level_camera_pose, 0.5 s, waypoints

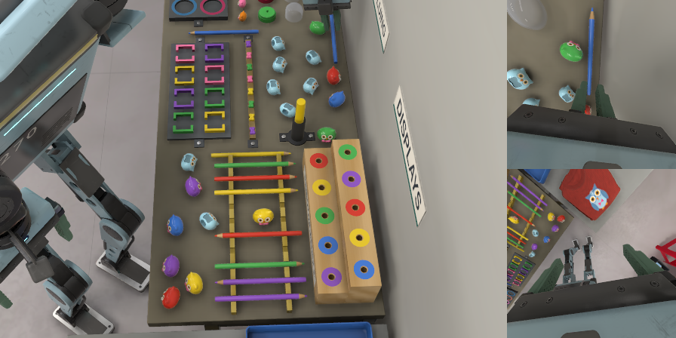R -301 809 341, 0 100 0, -56 0 -83, 110. L 201 1126 1117, 23 97 -1, 96 -23 -18, 17. Camera 1206, 0 85 53, 100 0 0
R425702335500600500444500417110 L550782529523597499596477482017

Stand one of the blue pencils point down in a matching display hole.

L553785534525597500597475500017
